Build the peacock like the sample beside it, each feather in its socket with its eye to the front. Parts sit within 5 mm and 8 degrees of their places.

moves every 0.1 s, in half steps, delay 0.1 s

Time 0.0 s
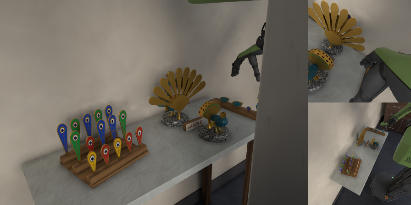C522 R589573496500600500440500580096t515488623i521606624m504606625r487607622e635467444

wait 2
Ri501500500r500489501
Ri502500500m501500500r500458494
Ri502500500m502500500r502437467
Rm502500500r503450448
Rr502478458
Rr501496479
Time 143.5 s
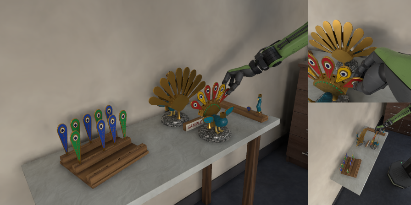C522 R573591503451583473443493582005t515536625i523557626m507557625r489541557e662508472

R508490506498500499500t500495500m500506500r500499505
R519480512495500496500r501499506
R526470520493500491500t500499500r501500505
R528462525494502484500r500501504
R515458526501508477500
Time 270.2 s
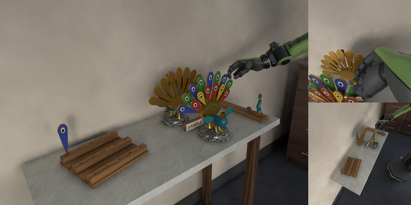C522 R582576515428550452444498583016t515531624i524563625m506563625r490540565e686513492

R480484526520514474500r500500501
R474490530525520474500
R472490540526524474500
R473490547528528475500
R472486560528530475500
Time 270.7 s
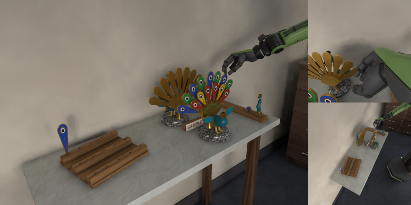C522 R577573525436573478459491591016t515531624i524563625m506563625r490540566e682510496

R473482567528532475500
R473476578525534472500
R472472584522536470500
R473468582516534472500
R475468572510530476500
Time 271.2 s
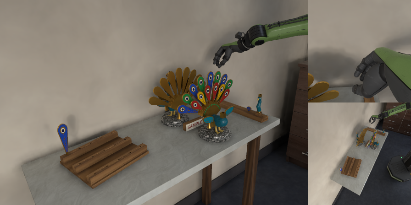C522 R570568546454588512483478596017t515531624i524563625m506563625r490540566e667518494

R483472554504522480500
R491476535501516487500
R498486519501508494500
R501492507
hold
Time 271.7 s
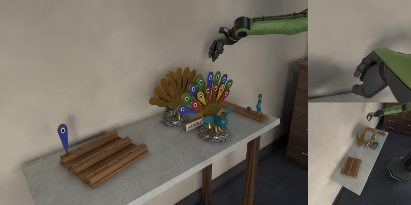C522 R568564554465592519493477597017t515531624i524563625m506563625r490540566e656519494

hold
B501500501
B504500506
B512500516
B521500527
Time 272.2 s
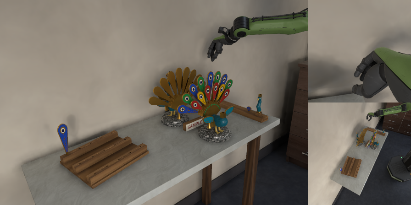C522 R562563551464592518490477597017t515531624i524563625m506563625r490540566e651519495

R490502498 B530501535
B537501541
R492502499 B543501551
B548501559
B552502568
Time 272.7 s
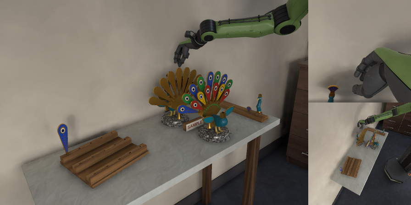C522 R512563530462592510471478593017t515531624i524563625m506563625r490540566e611519491

R497498497 B554502574
B555503577
R498498495 B556503577
B554503576
B551502572
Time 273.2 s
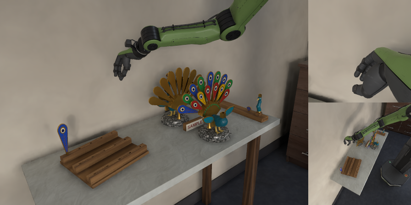C522 R448564482461592499446478581017t515531624i524563625m506563625r490540566e555519473

R503498499 B546502567
B542501560
B535501552
R506498502 B528501541
B519500530
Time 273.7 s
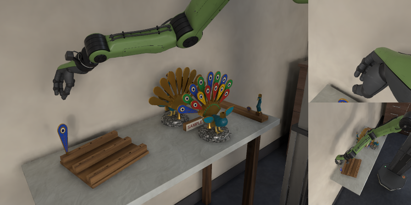C522 R412564438462592491431478569017t515531624i524563625m506563625r490540566e519519451

B511500516
R506498507
R506498507
hold
hold
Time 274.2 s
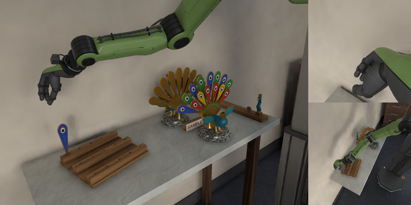C522 R409563433461592490429477567017t515531624i524563625m506563625r490540566e515519448

hold
hold
hold
hold
R499510508501502498500
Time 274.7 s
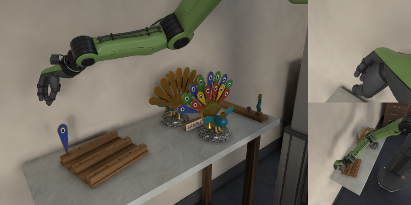C522 R409563432462592490429477567017t515531624i524563625m506563625r490540566e515519448

R494526513502502494500
R495544522505504489500
R500554530504506486500
R506562535505506485500
R509566534505504483500
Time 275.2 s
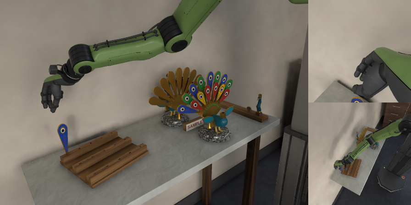C522 R409577440472596495430483569017t515531624i524563625m506563625r490540566e512521443

R510566528503502484500
R508566521501502487500
R505558513500500491500
R501548507498498495500
R498534504496498498500
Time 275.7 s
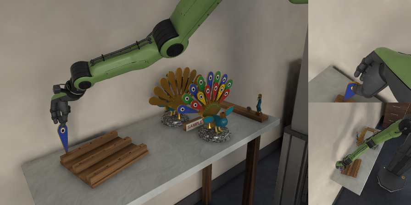C522 R411591443481598495428489569017t515531624i524563625m506563625r490540566e508523435

R499524502498498499500
R499512502
R500504500
hold
hold
Rt500504500i500497500m500496500
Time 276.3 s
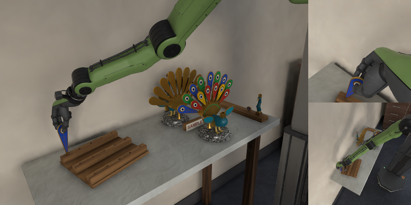C522 R411595444481598494428490568017t515531624i524563625m506563625r490540566e507523432

Rt500505500i500496500m500495500
Rt500505500i500496500m500495500
Rt500505500i500495500m500495500
Rt500504500i500495500m500495500
Rt500504500i499495500m500495500
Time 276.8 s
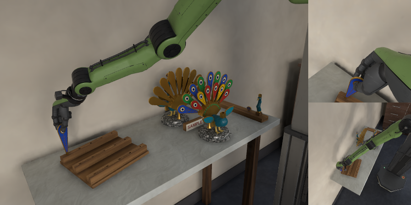C522 R411595444481598494428490568003t515538625i524556625m506555626r490540566e507523433

Rt500501500i499495500m500499500
Rt500502499i499499500m500498499
Rt501507498i499498499m500497498r500500499
Rt501512496i499497498m500495497r500500497
Rm500495497
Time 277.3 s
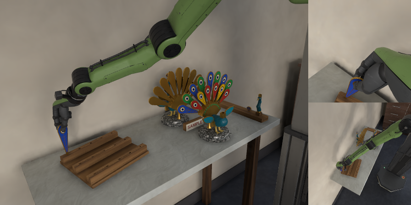C522 R411595444481598494428490568000t515539624i523554625m506554626r490540565e507523433

Rr500498499
Rr500498499
Ri499495499m499494498
Rt501509497r500498499
Ri499495498
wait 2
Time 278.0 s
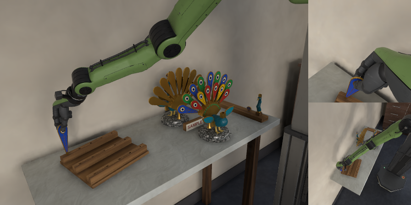C522 R411595444481598494428490568000t515539624i523554625m506554626r490537563e507523433

hold
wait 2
R501490498
R502478496501502503500
R502468494
R505462493503502503500
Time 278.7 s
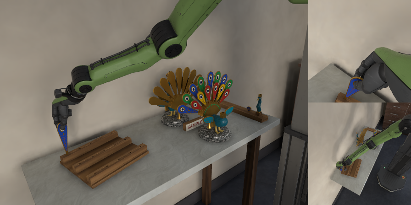C522 R411591443480598495428489569000t515539624i523554625m506553626r490537563e509523435

R502452494503498508500
R496444494500492515500
R489444491496480529500
R486446487490468537500
R491452481486460537500
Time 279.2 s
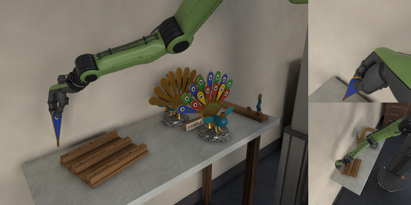C522 R408577441463592489423476560000t515539624i523554625m506553626r490537563e516520447

R499458473483456534500
R511464465480454531500
R519464460478452525500
R534464458478450521500
R547464457477448518500
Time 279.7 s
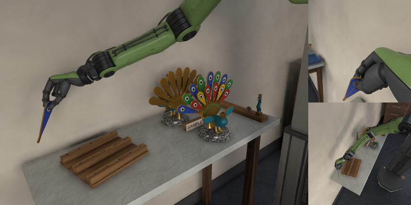C522 R411567431453576456412463530000t515539624i523554625m506553626r490537563e522513459

R562464453475446513500
R571464452473446508500
R574466456475450502500
R571470461480456500500
R557476470486468498500
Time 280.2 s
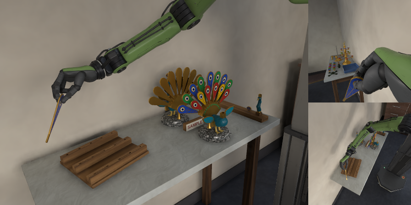C522 R430558419476561425408461498000t515539624i523554625m506553626r490537563e525505467

R539482480490478498500
R522490490494488499500
hold
hold
hold
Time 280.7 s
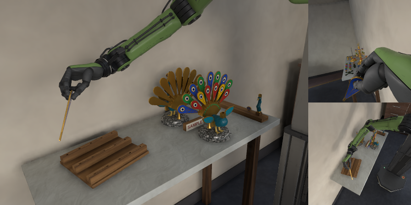C522 R435555416484558420408461490000t515539624i523554625m506553626r490537563e526503469

B499500497
B494500489
B487500476
R503498503 B481501463
R506498507 B475501450
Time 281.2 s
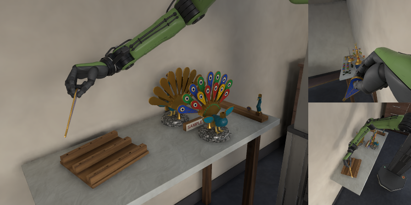C522 R441556427480558421408462495000t515539624i523554625m506553626r490537563e535503475

R506498507 B469502441
B465502433
B462503427
B459503422
R502500501 B457503420
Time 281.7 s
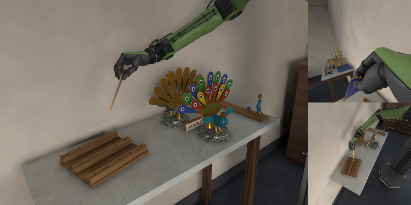C522 R476556471461558428410461518000t515539624i523554625m506553626r490537563e578503494

B457503420
B458503420
B460503424
B464503431
B467502439
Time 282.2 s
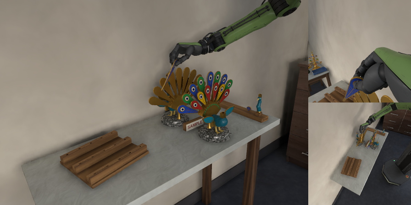C522 R527555508442557442418461543000t515539624i523554625m506553626r490537563e631503502

R495500496 B472502449
B478502459
B484501470
R494500498 B490501483
R493500497
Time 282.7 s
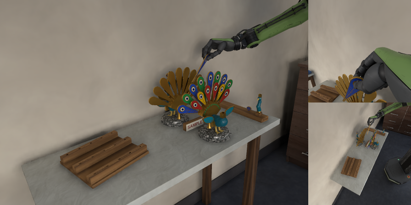C522 R556555520435557450425461553000t515539624i523554625m506553626r490537563e658503500

hold
hold
hold
R503498499
hold
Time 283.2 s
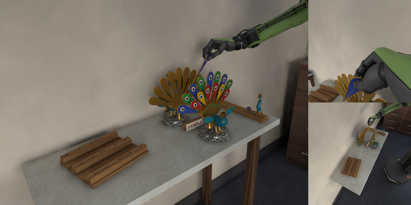C522 R555555520435558450425461553000t515539624i523554625m506553626r490537563e658503500

hold
hold
R508510501496502500500
R520520504490502502500
R537536505483506504500
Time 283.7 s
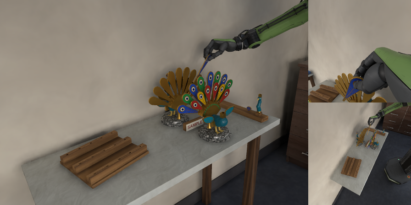C522 R557557521434556449425463555000t515539624i523554625m506553626r490537563e658504499

R550548506479508504500
R564564508474512504500
R576572511472514503500
R585578506472516503500
R586576503471518502500
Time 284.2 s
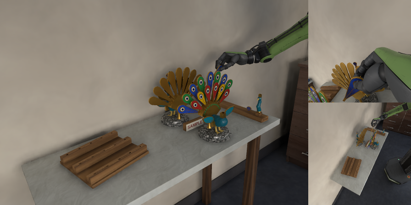C522 R574573523427541445433475570000t515539624i523554625m506553626r490537563e659516490

R578572497473518501500
R566566494476518500500
R544554484478516501500
R524538475481510503500
R501522477488504502500
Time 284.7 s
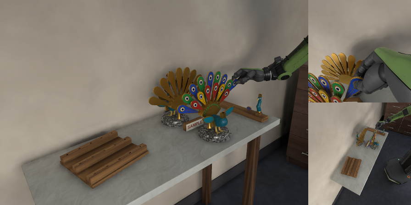C522 R588588520419528449444490582000t515539624i523554625m506553626r490537563e656525481

R492512483
R491504492500500500500
hold
R498500499
hold
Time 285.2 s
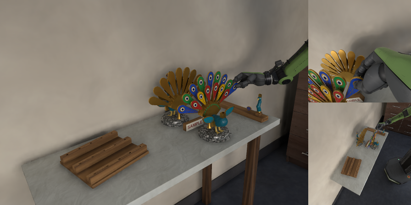C522 R587590518419527449445491583000t515539624i523554625m506553626r490537563e656526480

hold
R497502497498500499500
R494504493
R492506492498502499500
R492506492
hold
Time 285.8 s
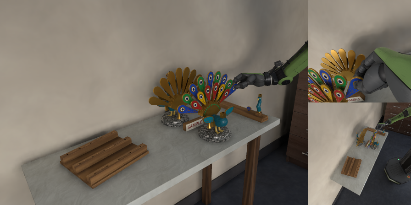C522 R586591517418527449446493584000t515539624i523554625m506553626r490537563e656527479

hold
hold
R495502496
R489506491
R486506487499502502500
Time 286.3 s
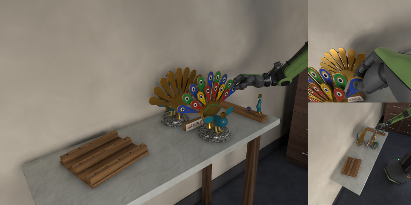C522 R584592516418527450446493584000t515539624i523554625m506553626r490537563e656528478

R488506488
hold
hold
R498500499
hold
